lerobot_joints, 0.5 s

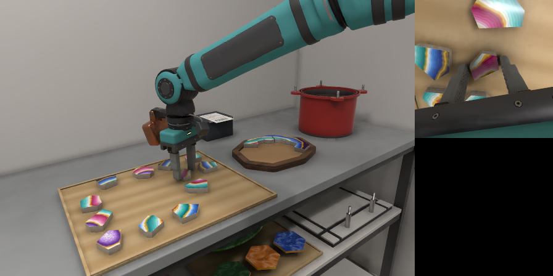R joints -18 1 113 0 66 2, 611 180 28, 0 0 -100, -28 96 0, 49. Camera 23 556 359, 74 -58 -33, -63 -78 -4
{"j1.pos": -18.3, "j2.pos": 1.0, "j3.pos": 112.7, "j4.pos": -0.3, "j5.pos": 66.0, "j6.pos": 2.2, "grip.pos": 45}

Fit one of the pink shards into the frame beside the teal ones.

{"j1.pos": -18.3, "j2.pos": 1.1, "j3.pos": 112.7, "j4.pos": -0.2, "j5.pos": 66.1, "j6.pos": 2.2, "grip.pos": 28}
